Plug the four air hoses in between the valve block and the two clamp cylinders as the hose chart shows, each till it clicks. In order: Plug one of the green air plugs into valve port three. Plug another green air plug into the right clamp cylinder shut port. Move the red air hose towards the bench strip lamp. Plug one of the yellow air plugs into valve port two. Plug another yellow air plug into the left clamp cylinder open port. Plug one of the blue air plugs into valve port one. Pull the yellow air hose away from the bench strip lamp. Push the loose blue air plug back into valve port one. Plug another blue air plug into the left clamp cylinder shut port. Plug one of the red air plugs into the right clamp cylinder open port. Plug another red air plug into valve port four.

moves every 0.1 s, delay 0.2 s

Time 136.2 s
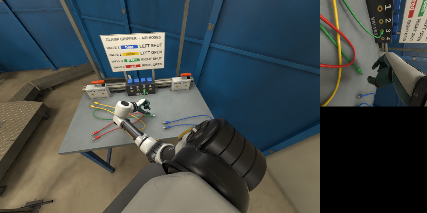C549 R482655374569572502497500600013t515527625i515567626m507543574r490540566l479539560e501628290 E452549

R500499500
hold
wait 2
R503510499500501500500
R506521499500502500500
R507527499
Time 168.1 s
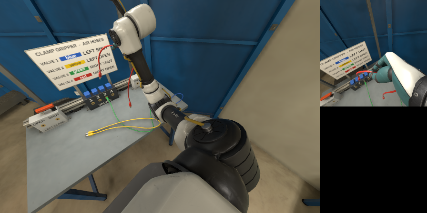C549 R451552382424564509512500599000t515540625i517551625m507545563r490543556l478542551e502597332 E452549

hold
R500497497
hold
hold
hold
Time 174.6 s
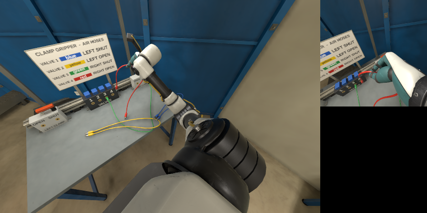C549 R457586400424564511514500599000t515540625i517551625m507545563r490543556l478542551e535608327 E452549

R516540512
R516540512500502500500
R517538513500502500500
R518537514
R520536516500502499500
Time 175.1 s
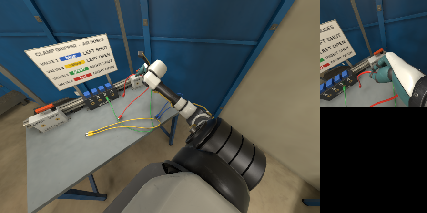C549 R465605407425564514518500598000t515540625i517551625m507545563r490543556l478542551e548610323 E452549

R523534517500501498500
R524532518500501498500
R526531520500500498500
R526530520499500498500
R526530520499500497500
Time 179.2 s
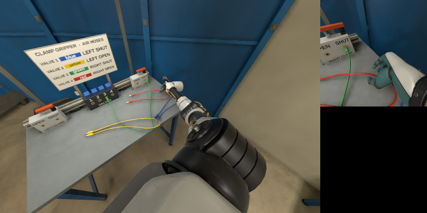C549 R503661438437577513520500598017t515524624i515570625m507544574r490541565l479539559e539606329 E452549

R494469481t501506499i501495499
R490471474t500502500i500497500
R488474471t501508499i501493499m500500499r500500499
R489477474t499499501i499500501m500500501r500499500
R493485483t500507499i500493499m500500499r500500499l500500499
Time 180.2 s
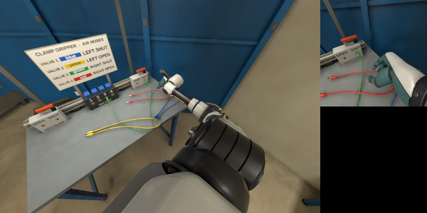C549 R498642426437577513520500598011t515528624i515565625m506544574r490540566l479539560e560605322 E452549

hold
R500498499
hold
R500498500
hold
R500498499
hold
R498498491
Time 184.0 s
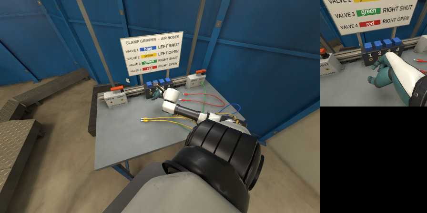C549 R488642395437577513520500598013t515527625i515566626m507544574r490540566l478539560e573605309 E452549

hold
hold
hold
hold
R498500495505502501500
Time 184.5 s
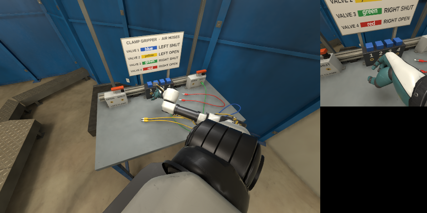C549 R489642394437577513520500598013t515527625i515566626m507544574r490540566l478539560e574606309 E452549

R497502489510504502500
R495506481511504502500
R494508476509502502500
R492511470507499501500
R492513466504497500500
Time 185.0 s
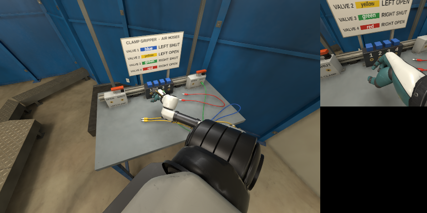C549 R488643390436573524524489596013t515527625i515566626m507544574r490540566l478539560e573611303 E452549

R492513468500495498500
R493512472496493497500
R492513471493491495500
R491516467490489494500
R490516465490489494500
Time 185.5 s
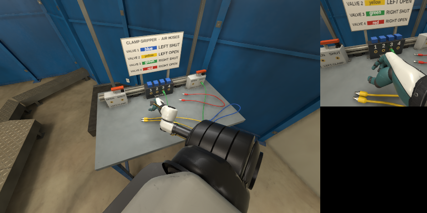C549 R485649377436573523519486597013t515527625i515566626m507544574r490540566l478539560e571619290 E452549

R491514469491490494500
R494509480494494496500
hold
R499500499
hold
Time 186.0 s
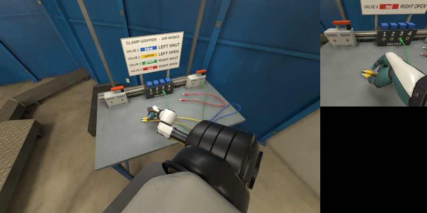C549 R481657362441581502502500600013t515527625i515566626m507544574r490540566l478539560e570622283 E452549

hold
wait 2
R498500500
hold
hold
R498499500
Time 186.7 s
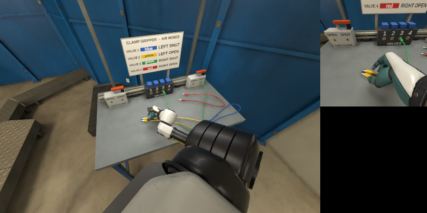C549 R481657362441581501502500600013t515527625i515566626m507544574r490540566l478539560e570621283 E452549

hold
hold
R502505506500499500500t500506500i500495500
R505512512500497500500
R507517515500497500500t500506500i500494500
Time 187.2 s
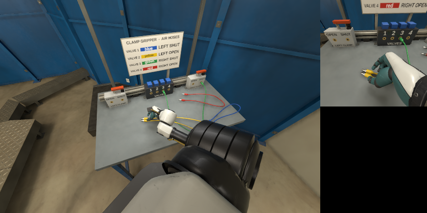C549 R481657362441581501502500600013t515527625i515566626m507544574r490540566l478539560e570622283 E452549

R507517513500497500500t501505499i501494499m500500499r500500499l501500499
R504515508t500501500i500499500m499500500r500500499l501500500
R501513504r500499500
R499512500i500501500r500500501
R499511499t500494500i499506500
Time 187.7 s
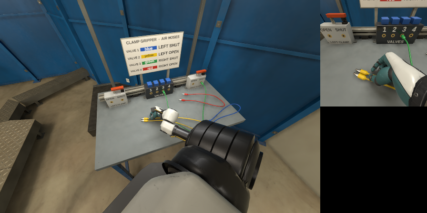C549 R484665368441581498498500600002t515534624i516559625m506544574r490540566l479539560e571620287 E452549

R499506499
Rt500494500
hold
R498501500t499495500i500501500
R494501499
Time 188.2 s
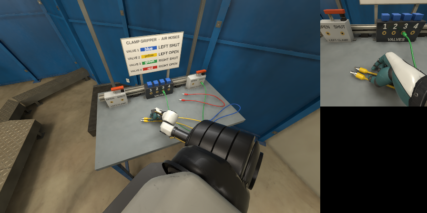C549 R484669368441581499498500600009t516530624i515564625m506544574r490540567l479539560e569622286 E452549

R488501499t498495501
R484500499
R483501499
R484501499
R485501499
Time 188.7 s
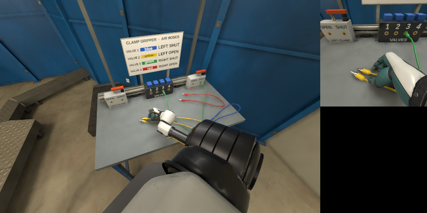C549 R480669368441581499498500600012t515527624i515564625m506544574r490540567l479539560e565624285 E452549

R489501500t499499500
Rt499500500
Rt499501500
R498502499t500506500i500496500
hold
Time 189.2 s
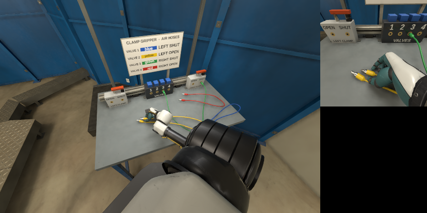C549 R476668368441581498498500600014t514525625i515564625m506544574r490540567l479539560e559627284 E452549

Rt500507500i500495500
Rt500506500i501495500
Rt499506500i500495500
Rt499505499i500496499r500500499
Rt500513496i502488496m501500498r500500497l500501498
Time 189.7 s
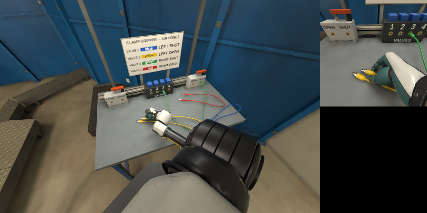C549 R476669368441581499498500600005t516532625i516560626m506544574r490540567l479539560e559627283 E452549

Rt501520493i503482493m501500497l500500497
R499499500t501521492i503480492r500500497
R499495500m500500497r500500497l501500497
R499489500m500500497r500500497
R499480499t501514496i503486495m500500497r500500497l501501498
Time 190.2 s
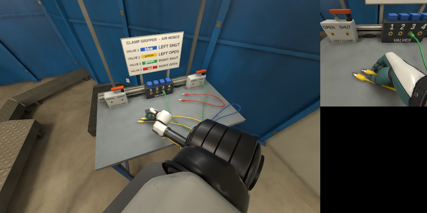C549 R476669368441581499498500600002t516534625i516558626m507544572r490540563l479539557e559627283 E452549

R499476499t501509498i502490497m500500497r500500497l500500498
R499482499m500500497l500500498
R499492499t501510497m500500497r500501497l500500498
Rt501511497m500500497l500501498
hold
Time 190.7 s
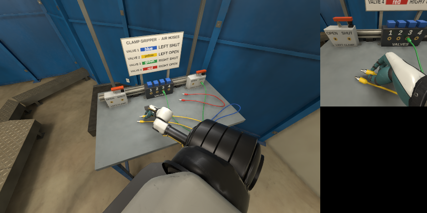C549 R476661368441581499498500600004t515533625i516558626m507544567r490540559l479539554e561626286 E452549

Rm500500497r499501499l500501499
R501498502502503501500
R505497506505509503500
R509496510507516505500m500501500r500501499l500501499
R511494513509521506500i501489496
R512493515509524506500t502513496i502487496r500501499
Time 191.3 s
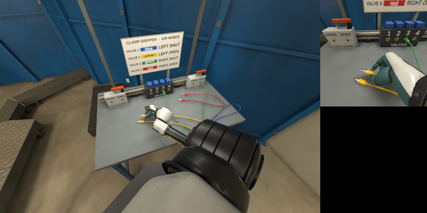C549 R476661368440580501501499600003t515533625i516559626m507544563r490541557l479541552e562626284 E452549

R512494516509525507500t502515495i502486495
R512494517508524507500t502517494i503484494
R511495517508523506500t502519494i503482493r500501500
R511495516506521505500t502516495i503484494m500500499
R509495514505518505500t502514496i502486495
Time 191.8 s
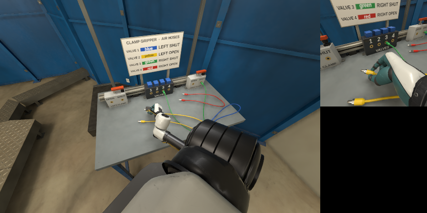C549 R483658378440570538540486590003t516534625i516558626m507545563r490542556l478542551e557629279 E452549

R511495516503518505500t501509497i501490497
R514494522502522505500
R519494530498527504500
R522493537494529503500t502511497i502489496
R522494542488528501500t502513496i502487495
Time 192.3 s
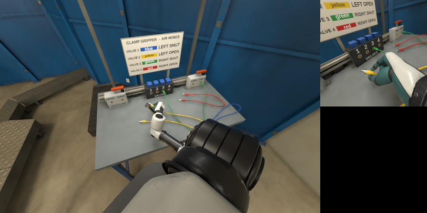C549 R490656387451562561569485570004t516533625i516559626m507545562r490543556l478542551e549631281 E452549

R519495545482525499500t502515496i502486495
R512498542479519498500t502517495i503484494
R503500533480512497500t502519494i503483493
R498501522485506497500t502520493i503481492
R497499509i503480492
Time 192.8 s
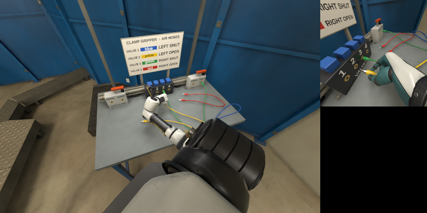C549 R500655407477575562593497537003t516533625i516558626m507545562r490543556l478542551e533627302 E452549

R499498501497501499500t503517494i503483494
Rt502511496i502489496
Rt502509498i500490497
hold
hold
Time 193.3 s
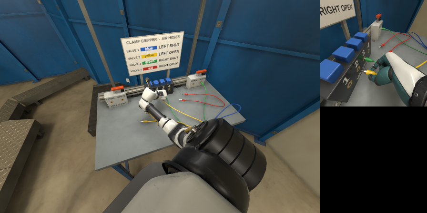C549 R500656412483583553595499532003t516534625i516558626m507545562r490543556l478542551e525623310 E452549

Rt502510497m500500501
hold
R500497498
hold
hold
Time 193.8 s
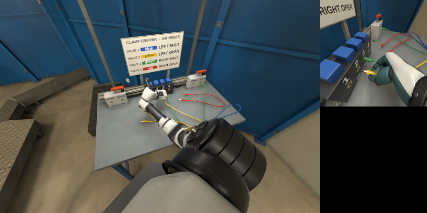C549 R500656412483583553595499532004t516533625i516559626m507545563r490543556l478542551e525623310 E452549

hold
R499499503500503500500
R498499506500505500500
R497499507
R498498504
R499497502
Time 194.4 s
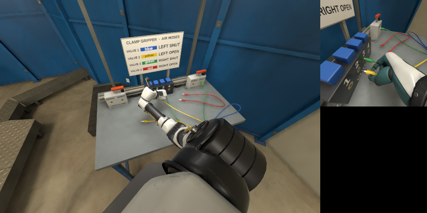C549 R500656414484583553596500529004t516533625i516559626m507545563r490543556l478542551e523622311 E452549

R499496501
hold
hold
hold
hold
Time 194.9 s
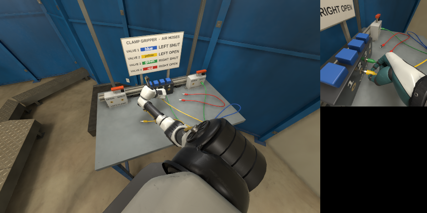C549 R499656415485583553596500528004t516533625i516559626m507545563r490543556l478542551e521621312 E452549

hold
R499497499t503512497i502488496
Rt503517494i503483493
R497498501t503518494i503482492
R496498502t503518494i503481493
R495498504
R494497506t504522492i504478491
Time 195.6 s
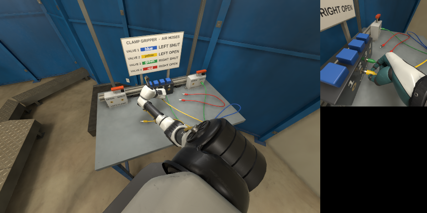C549 R499656416485583553596499528003t516534625i516558626m507545563r490543556l478542551e521621313 E452549

R493498508t504525490i505474488
R493498508t504528488i506470485
R493497507t505530487i506467483
R492498508t507533484i508464480
R492499508t507534483i508463478
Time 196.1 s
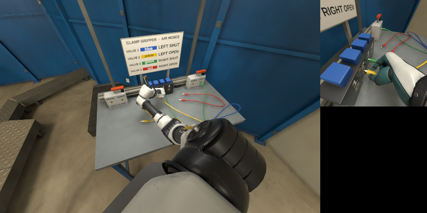C549 R497656418486584553596499527002t515536624i516559626m507545563r490543556l478542551e517620315 E452549

R491498508t505535482i508464479
hold
hold
R497499502501499501500
R500499497
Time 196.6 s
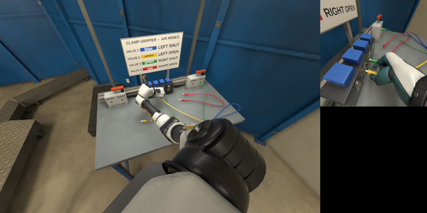C549 R496655420486584553596499527000t513537623i515560626m507545563r490543556l478542551e515618317 E452549

R503499495
R504499494
hold
R502498495
R502498495
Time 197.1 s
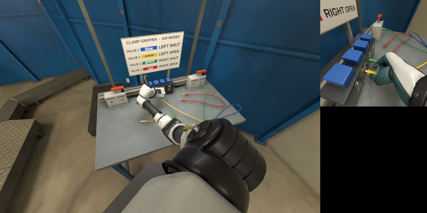C549 R497655418485583554596500527000t514537624i516559626m507545563r490543556l478542551e518620314 E452549

hold
hold
Rt501518493i503480492
Rt499500500i499500500
Rt500498500i500502500
Rt500497500i500504500
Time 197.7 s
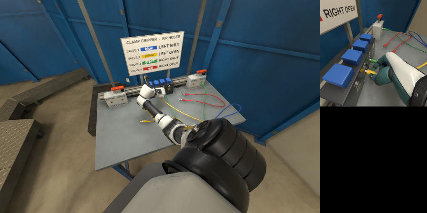C549 R498655418485583554596500528001t515536624i516559626m507545563r490543556l478542551e519620313 E452549

R502499497t500492499i500508499m500500502r500499502l500499501
Rt500491499m500498506r500500504l501497503
Rt500494500i499504500m500499504r500499505l501498505
Rt500498501m500498505r500499503l500499503
Rt500501501i500499500m500498504r500497504l500500502
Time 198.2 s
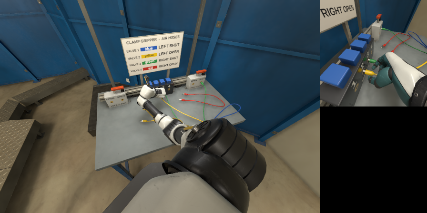C549 R498655417485583553596500528014t515527624i515567625m507544567r490543559l478540553e519620314 E452549

Rr500498503l500500502
R501492497m499500502r500498503
R502483494501499500500m499501502r500500502
R504477488503497500500r500500502l500500502
R506476481507494501500m500501502
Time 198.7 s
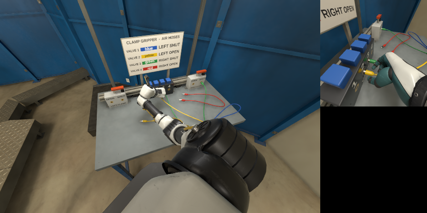C549 R499654417485583553596500528013t515527625i515567625m506542572r490539564l478539557e520620314 E452549

R507479472511490501500
R505482463515485502500l501500501
R500487459516483501500m500501501
R495494462514484501500
R491499467511486500500
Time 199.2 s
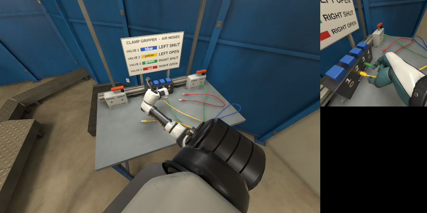C549 R501644406474573563591496542013t515527625i515567625m506543574r490540566l479539559e535626304 E452549

R488504470509486500500
R486507467508483499500
R483510461506478498500
R481511456503473496500
R480511455498470494500
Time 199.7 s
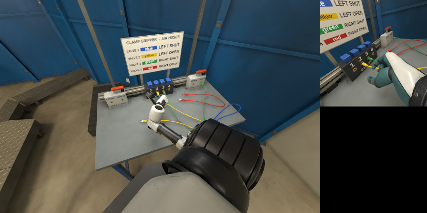C549 R495645390458563565576486563014t515527625i515567625m506544574r490540566l479539559e550630287 E452549

R480510458494470493500
R480511462491470493500
R481512466489471492500
R483512470488473492500
R485511474488477493500
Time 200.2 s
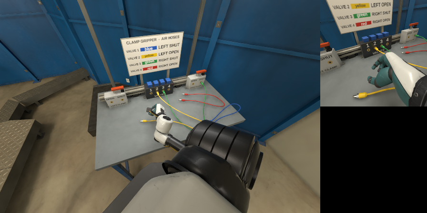C549 R485651369439571535537486592014t515527625i515567625m506544574r490540566l479539559e562627274 E452549

R487509479490481494500
R490506485493487495500
R494502493496493497500
hold
R499499500
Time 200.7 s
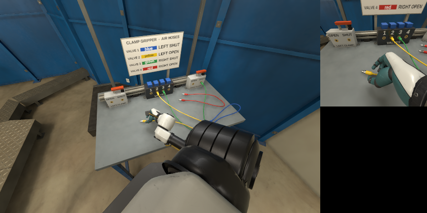C549 R479657357441580504505499600014t515527625i515567625m506544574r490540566l479539559e566625275 E452549

hold
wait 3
R498500500
hold
hold
hold
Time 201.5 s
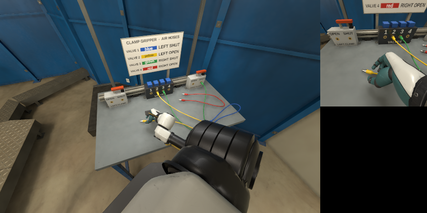C549 R479657357441581503504500600014t515527625i515567625m506544574r490540566l479539559e566625276 E452549

R494508506
R488517512500499500500
R485523515500498500500
R487522512
R493519507
R497515502
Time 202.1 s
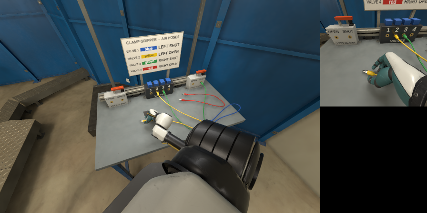C549 R476662360441581502503500600014t515527625i515567625m506544574r490540566l479539559e560628277 E452549

R499508500
hold
hold
Rt499505500i500495500
hold
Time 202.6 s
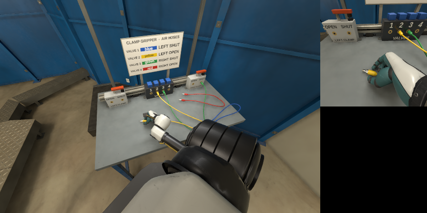C549 R474669362441581502502500600013t516527625i515567625m506544574r490540566l479539559e556630276 E452549

Rt499506500i500495500
Rt499506500i500495500
Rt499506500i501495500
Rt499506499i501495500
Rt499507498i501493498m500500499
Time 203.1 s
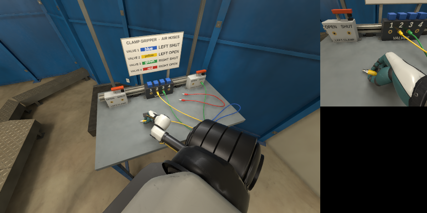C549 R474669362441581501502500600007t516531625i516562625m506544574r490540566l479539559e556630276 E452549

Rt500514495i502487495m500500497r500500498l500500498
R499499500t501519492i503481492r500500497
R499495500i503483493m500500497l501500497
R499488500t500518494i502485494m500500497r500500497
R499480500t500512497i501490497m500500497r500500497l501501498
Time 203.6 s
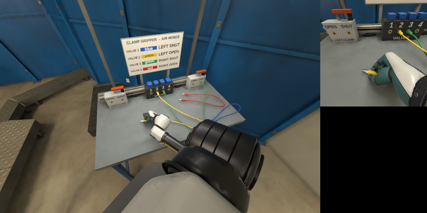C549 R474669362441581501502500600003t517534625i516559625m506544572r490540564l479539558e556630276 E452549

R499476499t500509498i501492498m500500497r500500497l500500498
R499482499m500500497r500500497l500500498
R499491499i501491497m500500497r500500497l500500498
R499498500m500500497l500501498
hold
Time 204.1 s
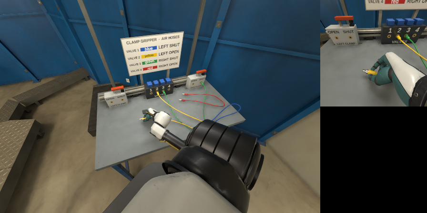C549 R474661362441581502503500600003t516534625i516560626m506544568r490539560l479539554e558628278 E452549

Rt501510497m500500497r500501499l500501499
B501503501
B505512506
Rm500501499r499501499l500501499 B509525512
R495498498500499499500 B514538519
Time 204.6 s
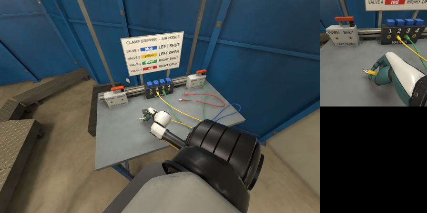C549 R474661362441581501503500600003t516534625i516560625m507544563r491540558l479541552e558628278 E452549

B517549524
Rr500502499 B520557527
B521561529
B522562530
B521560529
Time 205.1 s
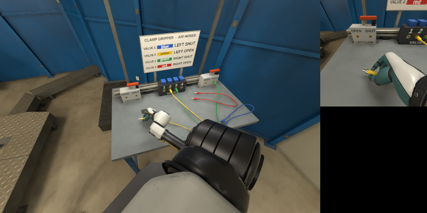C549 R473661361441581501502500600004t516534625i516560625m507545562r490541557l478542551e557629278 E452549

B519554526
B516545522
B512533516
B507520510
hold
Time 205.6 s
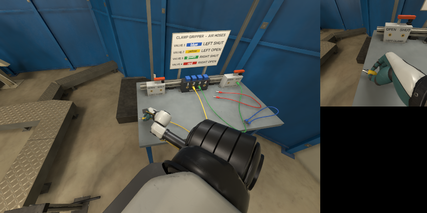C549 R475661363442581501502500600004t516534625i516560625m507545562r490543556l478542551e561628280 E452549

hold
hold
Rt502510497
hold
hold
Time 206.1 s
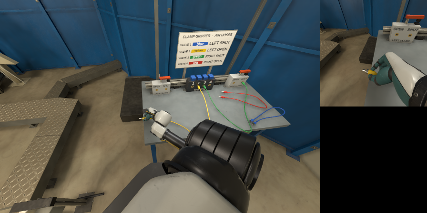C549 R475661362441581501502500600004t516534625i516560625m507545562r490543556l478542551e559628279 E452549

hold
hold
hold
R499498508500506500500
R498498517500513500500
